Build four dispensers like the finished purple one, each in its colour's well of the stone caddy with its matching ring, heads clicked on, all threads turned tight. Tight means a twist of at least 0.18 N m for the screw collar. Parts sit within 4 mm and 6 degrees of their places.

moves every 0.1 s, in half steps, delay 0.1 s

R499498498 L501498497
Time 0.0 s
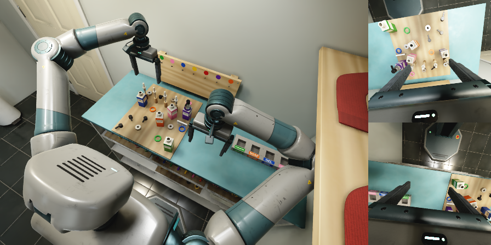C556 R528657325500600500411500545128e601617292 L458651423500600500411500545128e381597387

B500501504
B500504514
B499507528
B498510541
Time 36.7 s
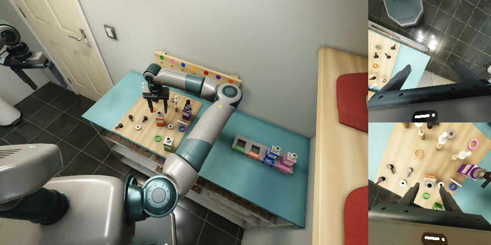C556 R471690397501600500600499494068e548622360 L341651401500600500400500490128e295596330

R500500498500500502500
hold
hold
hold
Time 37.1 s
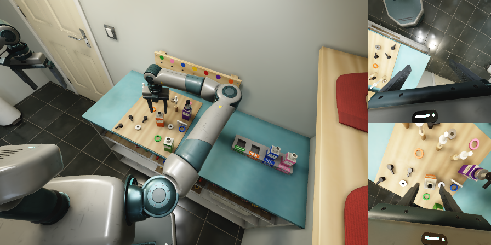C556 R471690397500600500600500494068e548622360 L341651401500600500400500490128e295596330

hold
hold
R502498498
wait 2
R502516498
R502534498500498500500
R502556496
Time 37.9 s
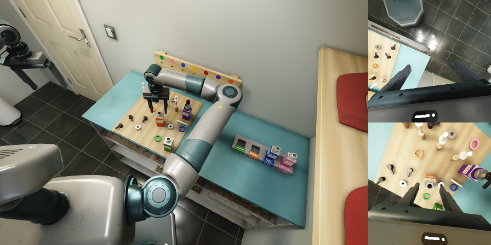C556 R471691397500600500600500494068e548623360 L341651401500600500400500490128e295596330

R500566498
R500564496
R500552498
R500532498
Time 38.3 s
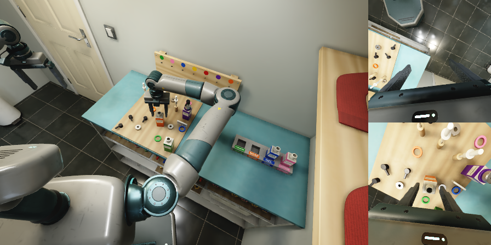C556 R471700397500600500600500495068e548627360 L341651401500600500400500490128e295596330

R500514498
hold
hold
hold
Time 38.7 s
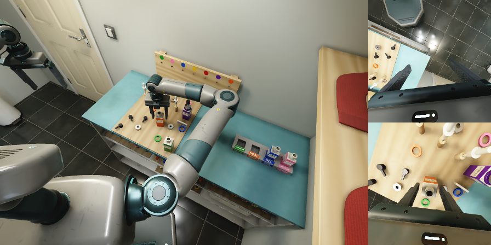C556 R471705397500600500600500495068e548630360 L341651401500600500400500490128e295596330

R500498498500500500473
hold
hold
hold
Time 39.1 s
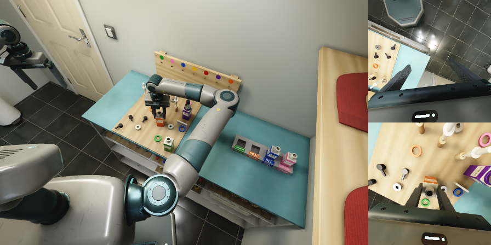C556 R471705397500600500600500495045e548630360 L341651401500600500400500490128e295596330

R504484496
R509458495500500500494e502476496
R531438487500502500500e524466480
R566430476500504500500
R606440463500508500500
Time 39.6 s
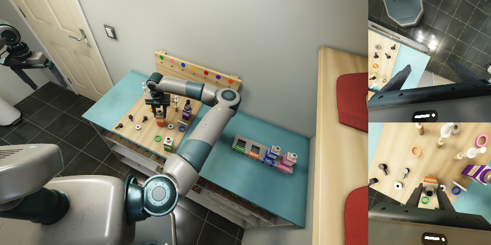C556 R474699396500600500600500495045e552625357 L341651401500600500400500490128e295596330

R637460452500510500500
R657480446500514500500
R666492443500516500500
R668496443500516498500e600514370
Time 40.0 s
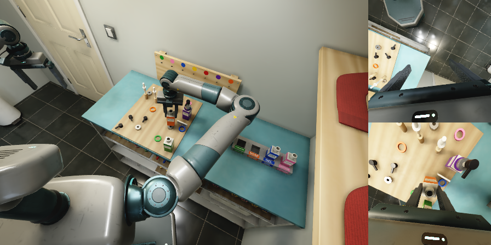C556 R496692389499600500599501489045e570626340 L341651401500600500400500490128e295596330

R668496443498516498500e593514364
R668496443498516498500
R668498441498516500500
R668498441500516498500
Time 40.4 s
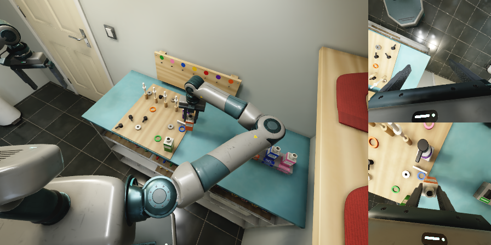C556 R519692381499600500598501481045e582628322 L341651401500600500400500490128e295597330

R668498441500516498500
R668498441500518498500
R666498441500518498500
R666498443500518498500
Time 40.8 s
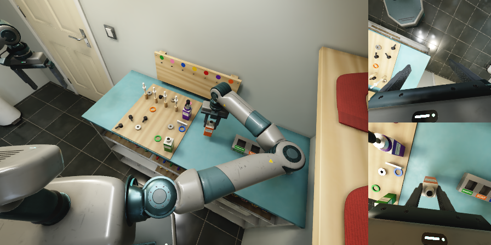C556 R547692372499600500596501472045e591632299 L342651401500600500400500490128e295597330

R668498441500516498500
R668496443500516498500e508520410
R668496441500516498500e505520420
R664496442500516498500e502518436
